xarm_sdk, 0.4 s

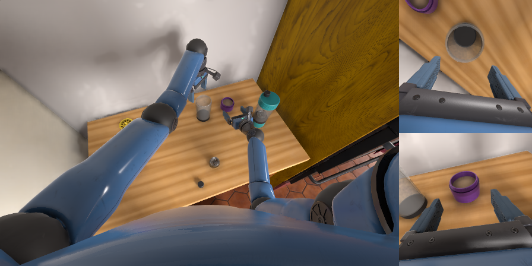R 634 -242 50, 91 20 -36, 21 -98 0, 94. L 670 -51 179, 0 0 -100, -77 64 0, 94. Base. Camera 96 -6 795, 49 -5 -87, -9 -100 0
right.set_servo_cartesian([634.4, -242.4, 50.1, -179.9, -68.8, 12.3])
right.set_gripper_position(850)
left.set_servo_cartesian([670.0, -51.1, 179.1, 179.9, -0.1, -129.4])
left.set_gripper_position(850)
base.move(0.0, 0.0, 0.0)

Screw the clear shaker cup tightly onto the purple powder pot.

right.set_servo_cartesian([647.8, -238.6, 41.1, -179.8, -68.8, 12.2])
left.set_servo_cartesian([662.6, -65.6, 175.6, 179.9, -0.1, -119.2])
